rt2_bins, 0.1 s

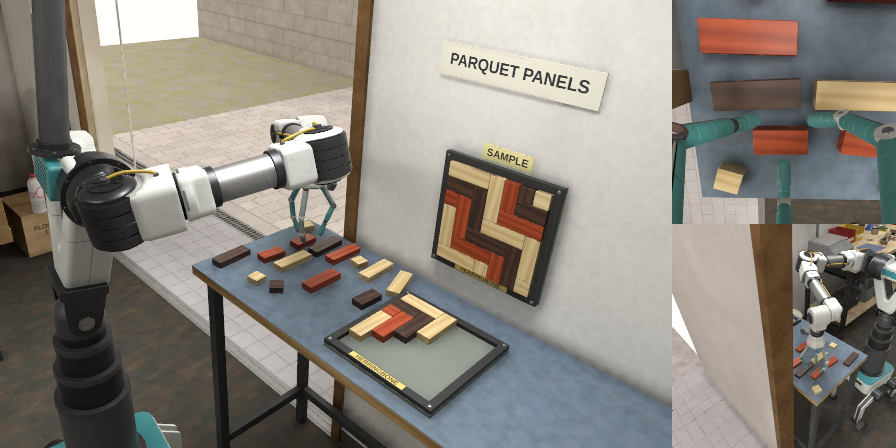R 614 49 47, -1 0 -100, -95 32 1, 57, tips 0 -35 200, 30 17 199, -30 18 199. Base. Camera -162 -1114 797, 53 71 -46, 81 -58 5

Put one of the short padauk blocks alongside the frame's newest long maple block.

0 128 129 127 128 127 128 171 128 128 128 128 128 128 128 128 128 128 128 128
